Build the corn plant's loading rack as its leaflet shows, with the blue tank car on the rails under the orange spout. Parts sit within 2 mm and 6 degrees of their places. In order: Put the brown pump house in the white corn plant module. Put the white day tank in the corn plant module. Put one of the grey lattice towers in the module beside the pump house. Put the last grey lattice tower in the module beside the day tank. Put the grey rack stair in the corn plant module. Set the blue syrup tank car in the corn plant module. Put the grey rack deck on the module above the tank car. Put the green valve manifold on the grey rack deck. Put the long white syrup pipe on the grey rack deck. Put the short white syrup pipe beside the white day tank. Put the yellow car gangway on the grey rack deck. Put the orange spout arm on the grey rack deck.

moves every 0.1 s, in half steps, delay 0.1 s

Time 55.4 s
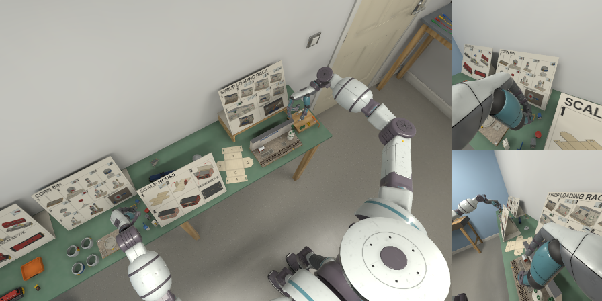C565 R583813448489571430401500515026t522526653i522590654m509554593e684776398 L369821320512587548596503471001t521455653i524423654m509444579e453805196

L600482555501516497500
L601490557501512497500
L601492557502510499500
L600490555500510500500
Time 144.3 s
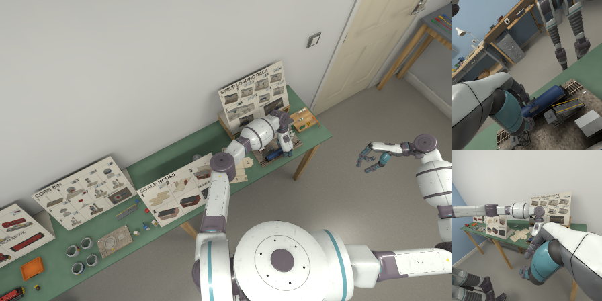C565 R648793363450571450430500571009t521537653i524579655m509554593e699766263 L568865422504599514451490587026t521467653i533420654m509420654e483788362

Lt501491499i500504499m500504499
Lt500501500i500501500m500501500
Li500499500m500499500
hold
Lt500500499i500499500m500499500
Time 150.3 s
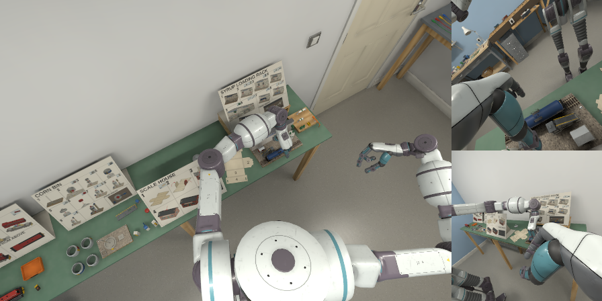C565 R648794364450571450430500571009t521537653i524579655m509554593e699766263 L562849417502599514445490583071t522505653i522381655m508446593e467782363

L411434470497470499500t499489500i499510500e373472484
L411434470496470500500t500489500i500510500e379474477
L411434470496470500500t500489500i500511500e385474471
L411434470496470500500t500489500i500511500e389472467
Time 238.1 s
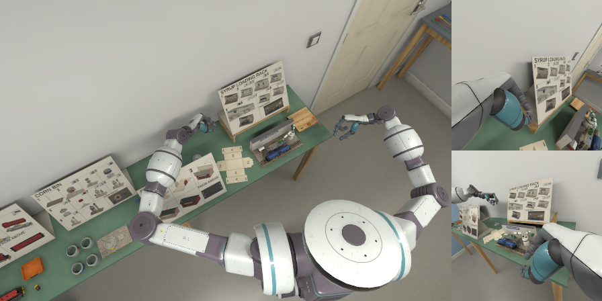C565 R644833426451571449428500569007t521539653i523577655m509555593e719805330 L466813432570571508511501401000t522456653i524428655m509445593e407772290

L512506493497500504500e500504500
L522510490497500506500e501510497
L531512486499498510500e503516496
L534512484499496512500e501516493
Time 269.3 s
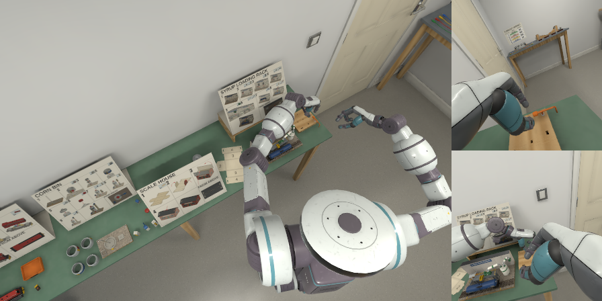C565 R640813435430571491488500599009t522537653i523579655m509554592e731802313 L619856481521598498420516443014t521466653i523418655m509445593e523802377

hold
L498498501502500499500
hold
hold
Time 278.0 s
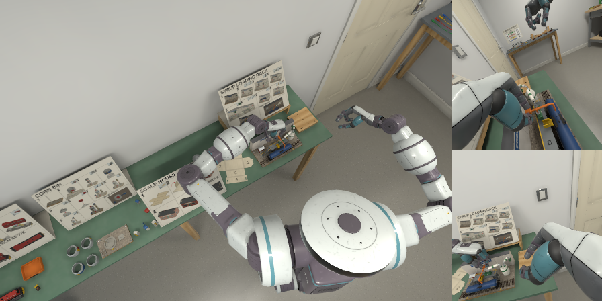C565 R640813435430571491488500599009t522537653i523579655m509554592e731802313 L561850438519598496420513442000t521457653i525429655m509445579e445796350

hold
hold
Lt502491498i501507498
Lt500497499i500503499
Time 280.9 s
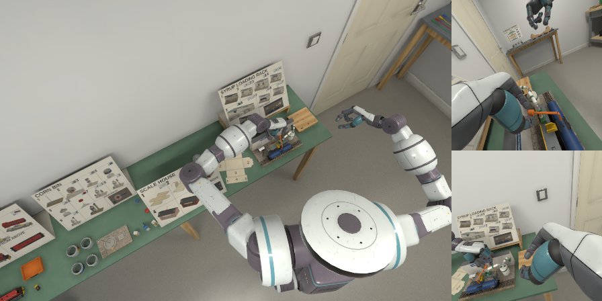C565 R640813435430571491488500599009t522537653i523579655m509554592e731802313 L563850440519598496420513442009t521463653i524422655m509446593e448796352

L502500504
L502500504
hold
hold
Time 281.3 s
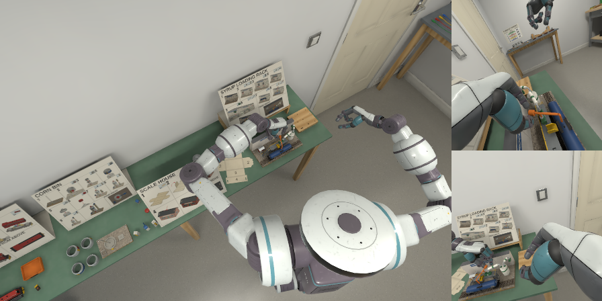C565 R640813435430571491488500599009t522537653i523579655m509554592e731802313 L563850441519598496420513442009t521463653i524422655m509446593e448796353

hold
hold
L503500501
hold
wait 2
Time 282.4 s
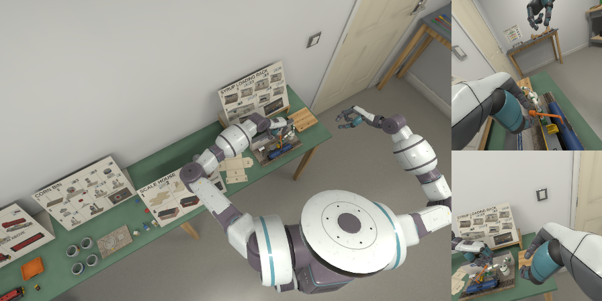C565 R640813435430571491488500599009t522537653i523579655m509554592e731802313 L563848441519598496420513442009t521463653i524422655m509446593e447795353

L496456500e491474505
L497450499
L497452499
L497464499
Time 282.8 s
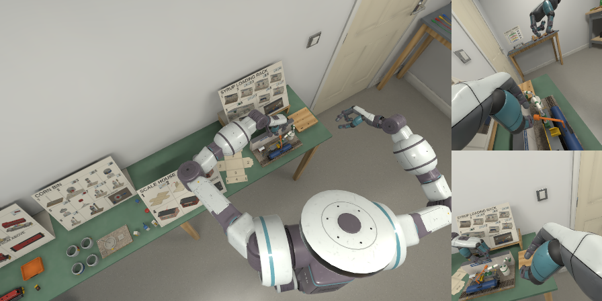C565 R640813435430571491488500599009t522537653i523579655m509554592e731802313 L562839440519598496420514442009t521463653i524422655m509446593e446790354

L497480499
hold
hold
hold
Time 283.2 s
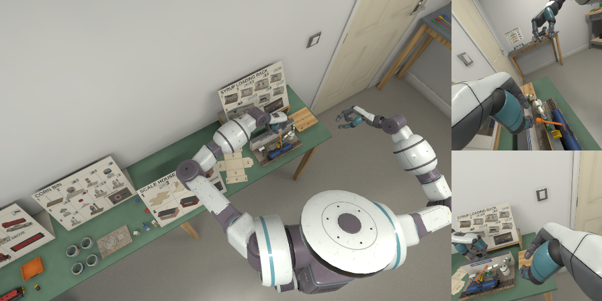C565 R640813435430571491488500599009t522537653i523579655m509554592e731802313 L562835440519598496420513442009t521463653i524422655m509446593e445790354

L500478500t500501500i499498500
L502454499501500502500t500505500i499494500
L500424500t501508500i499491500
L502410499t501511500i499490500e495454512
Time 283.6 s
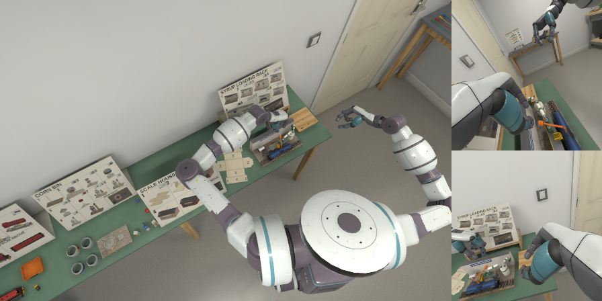C565 R640813435430571491488500599009t522537653i523579655m509554592e731802313 L562827440519598497419513442016t521467653i523417655m509446593e445786355

L499402498t500511500i498489500e493450513
L500406500t500511500i499489500e496452514
L500428500t500511500i499489500e499466510
L500448500t500510500i500490500
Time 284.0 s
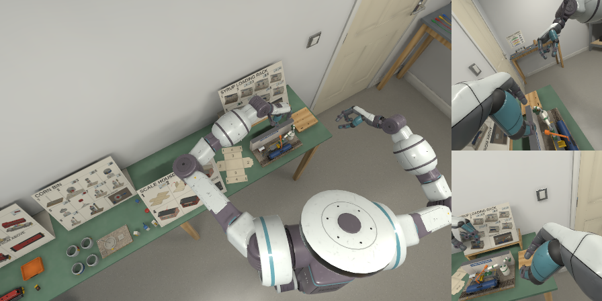C565 R640813435430571491488500599009t522537653i523579655m509554592e731802313 L562810440519598497420513442033t521479653i521405655m509446593e444778357

L500472500
hold
hold
hold
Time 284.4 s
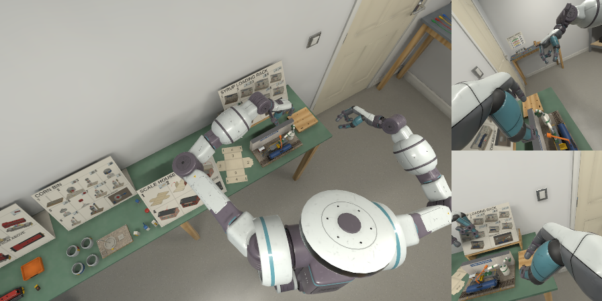C565 R640813435430571491488500599009t522537653i523579655m509554592e731802313 L562805440518598496419513442045t521487653i521397655m509446593e444775358

hold
hold
hold
hold
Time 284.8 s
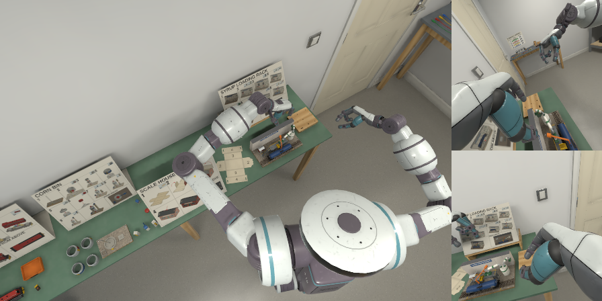C565 R640813435430571491488500599009t522537653i523579655m509554592e731802313 L562805440519598496419513442045t521487653i521397655m509446593e444775358

hold
hold
hold
hold
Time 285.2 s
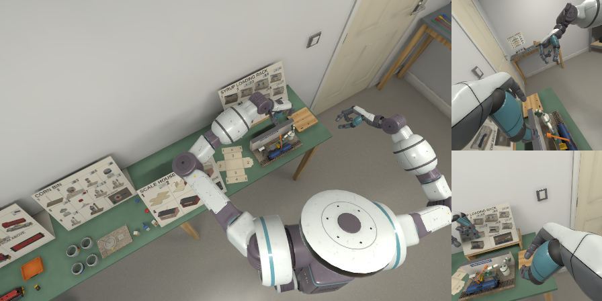C565 R640813435430571491488500599009t522537653i523579655m509554592e731802313 L562805440519598496419513442045t521487653i521397655m509446593e444775358

done
